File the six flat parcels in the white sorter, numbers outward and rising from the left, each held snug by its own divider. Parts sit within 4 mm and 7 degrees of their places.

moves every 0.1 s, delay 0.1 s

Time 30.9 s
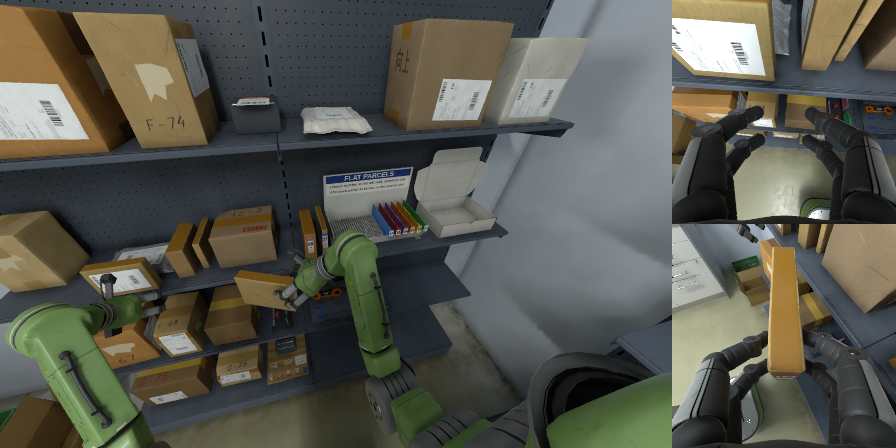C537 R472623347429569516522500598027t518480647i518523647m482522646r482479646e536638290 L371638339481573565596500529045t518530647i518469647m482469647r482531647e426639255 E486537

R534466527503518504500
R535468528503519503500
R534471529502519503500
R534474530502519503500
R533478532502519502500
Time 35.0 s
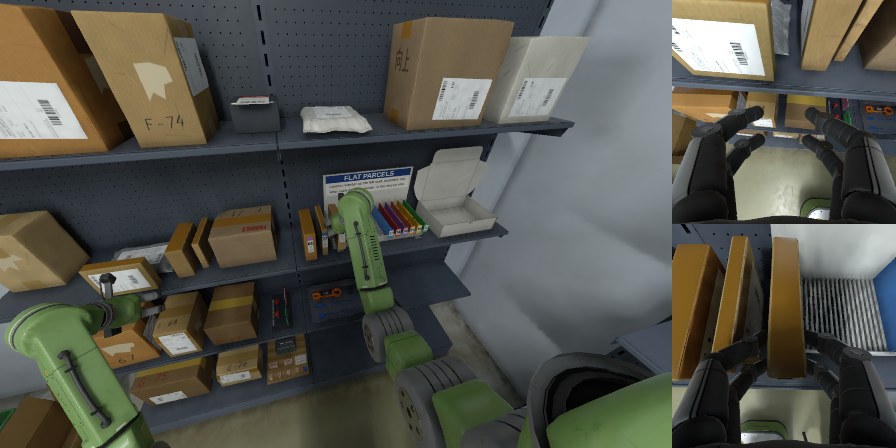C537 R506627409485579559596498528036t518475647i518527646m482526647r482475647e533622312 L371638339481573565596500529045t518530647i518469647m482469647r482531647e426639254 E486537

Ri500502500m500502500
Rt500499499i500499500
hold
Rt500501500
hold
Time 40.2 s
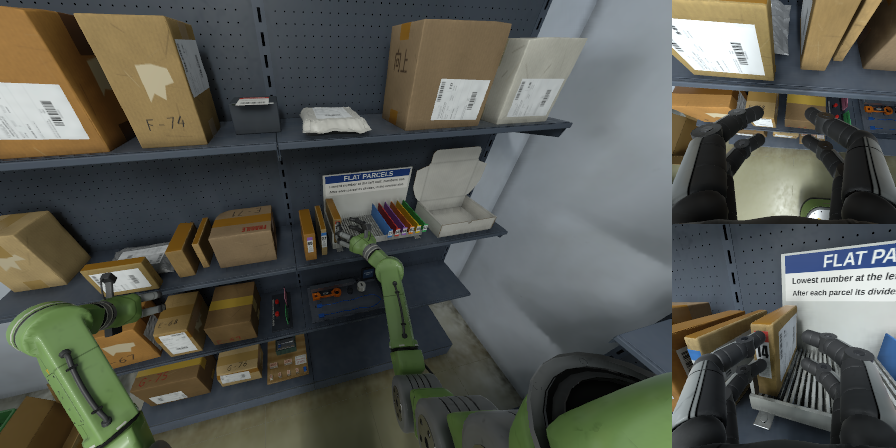C537 R511628417449500586586500551040t519472647i518528646m482528647r482471646e547645289 L370638340481573566596500529045t518530647i518469647m482469647r482531647e426639256 E486537

hold
hold
R499501505r500503501
R498501506
hold
hold
hold
Rr500504501
R498501507
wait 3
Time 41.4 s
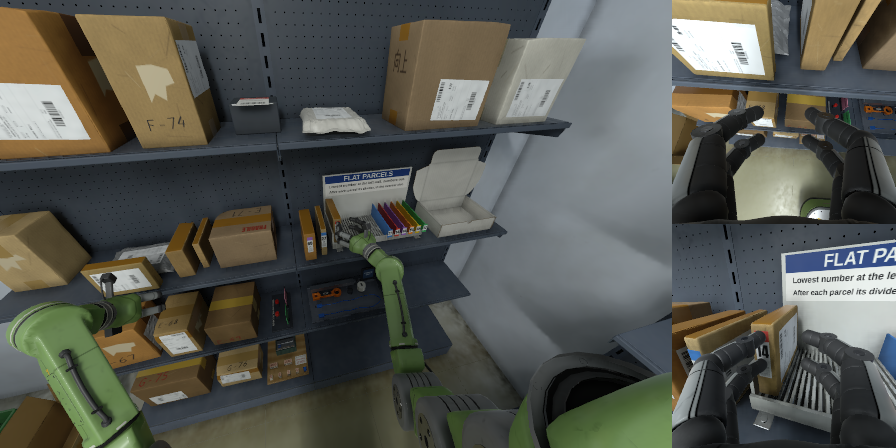C537 R511628418449500586586500551039t519472647i518528646m482528647r482471646e547644290 L370638340481573566596500529045t518530647i518469647m482469647r482531647e426639257 E486537

R501501498r500504501
R503500490t500503500i500498500m500497500
R504496484t500509500i500492500m500492500r500508500
R507491480499501499500t500513500i500488500m500488500r500511499
R511491483497501498500t500511500i500488500m500488500r500508499
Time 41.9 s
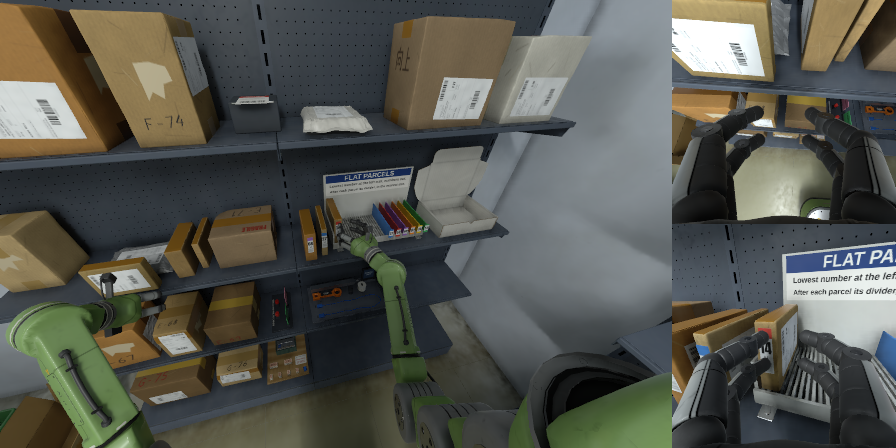C537 R513627411450501587587500550025t519481647i518521646m482522647r482479647e548646281 L371638339481573565596500529045t518530647i518469647m482469647r482531647e426639254 E486537

R514493491495502497500i500495500m500495500r500506500
R519495498491503496500i500495500m500495500r500505500
R524496501487504494500t500504498i500495498m500495498r500506498
R528496502485505493500t500500499i500498500m500498500r500502500
R529495501484505493500t500499500
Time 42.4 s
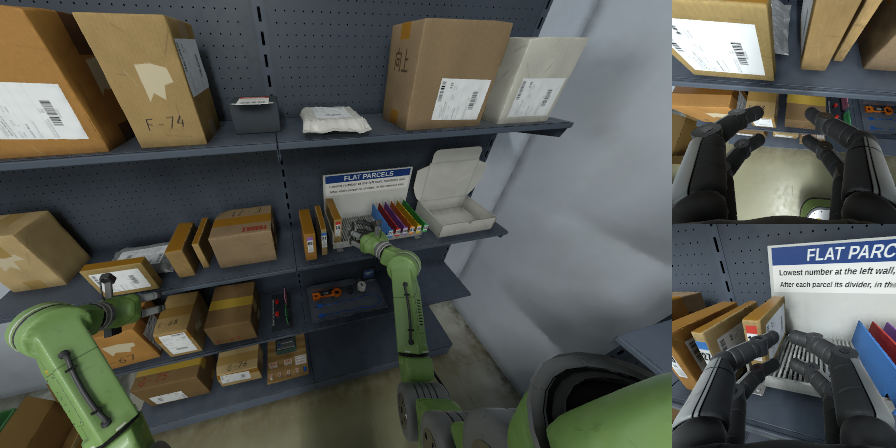C537 R524625410456522587590501545008t519489646i518512646m482512646r482488646e550645286 L370638339481573565596500529045t518530647i518469647m482469647r482531647e426639255 E486537

R530493500484505493500
R530493499484505493500
R530495500483505493500
R529496502483505493500
R528496503483505493500
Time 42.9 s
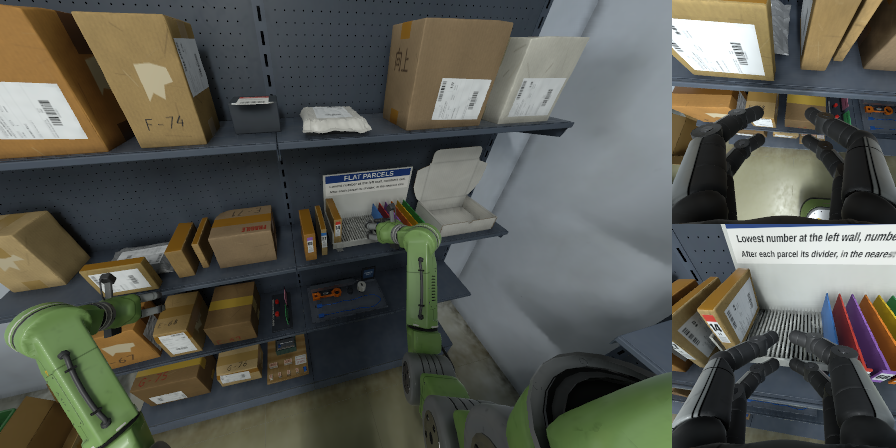C537 R540623411469552580593501536011t519487646i518513646m482513647r482486647e554636299 L370638339481573566596500529045t518530647i518469647m482469647r482531647e426639255 E486537

R528496504483504494500
R528498506483504494500
R529500508483505494500
R527503511483505494500
R526506514484504494500
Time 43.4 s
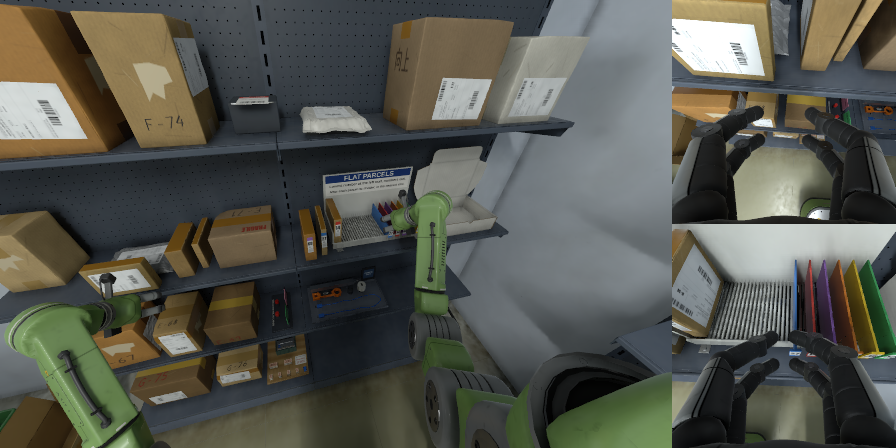C537 R557624416483579559596500527011t519487646i518513646m482513647r482486647e558621314 L370638339481573565596500529045t518530647i518469647m482469647r482531647e426639255 E486537

R522508514487503496500
R516509511490503497500
R509509507494502498500
R503509504
R501505501
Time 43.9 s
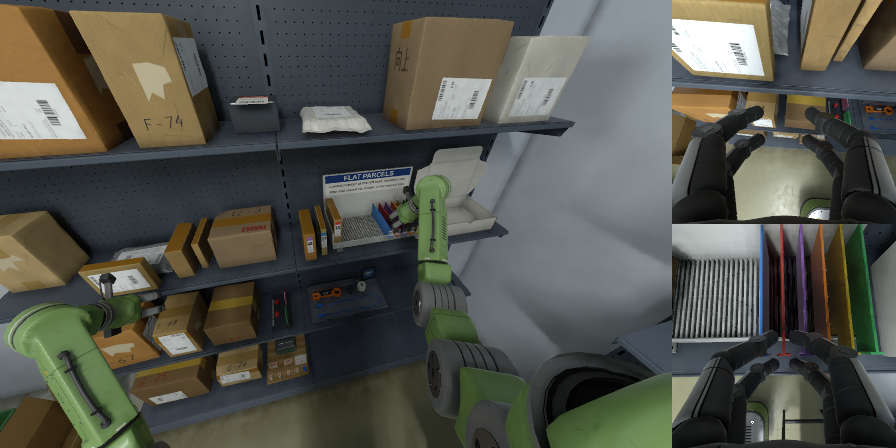C537 R563629420488586549597500524011t519487646i518513646m482513647r482486647e560610322 L370638339481573565596500529045t518530647i518469647m482469647r482531647e426639254 E486537

hold
Re499502504
hold
hold
R499505498
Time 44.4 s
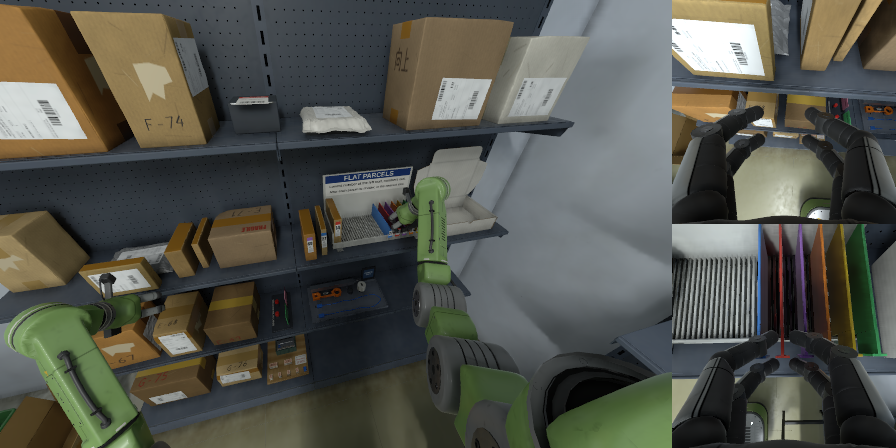C537 R563630421488586549597500524011t519487646i518513646m482513647r482486647e560611322 L370638339481573565596500529045t518530647i518469647m482469647r482531647e426639254 E486537

R499510497499500500500
R499512497
R500510499
R500507500
R500504501
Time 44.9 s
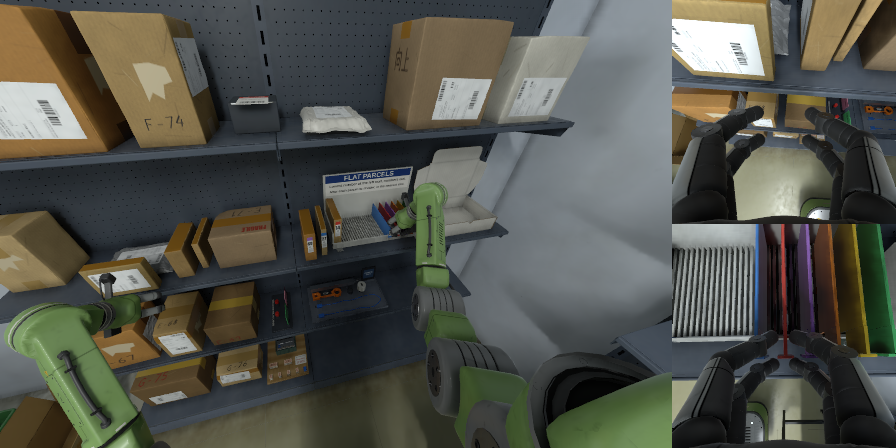C537 R563635421488587548597500524010t519487646i518513646m482513647r482486647e560613321 L371638339481573565596500529045t518530647i518469647m482469647r482531647e426639255 E486537

R499503501
hold
R500503500500500500500
Rt500502500i500498500m500497500r500503500
Rt500505500i500496500m500495500r500506500
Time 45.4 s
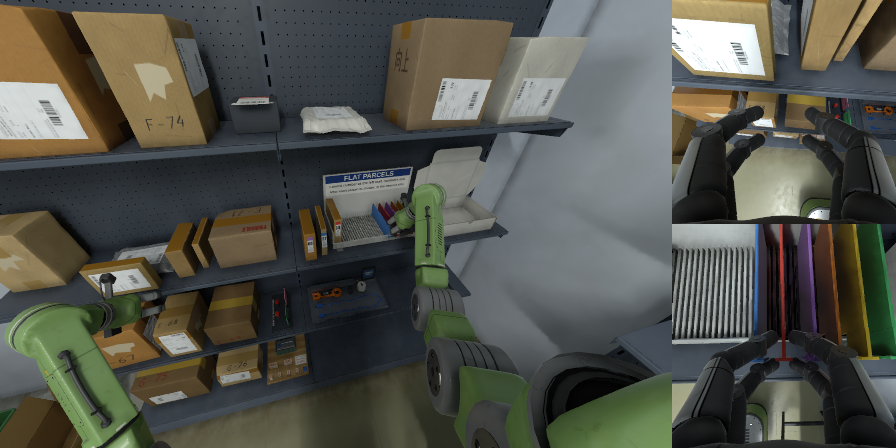C537 R562636422489586549597499524007t519488646i518511646m482513647r482487647e560613321 L371638339481573565596500529045t518530647i518469647m482469647r482531647e426639255 E486537

Rm500495500
Rt500505500i500497500m500500499r500500499
Rt500502500i500501500
Rt500509496i500487494m500484493r500516493
Rt500519489i500473485m500470484r500530484
Rt500526483i500464475m500461474r500539474
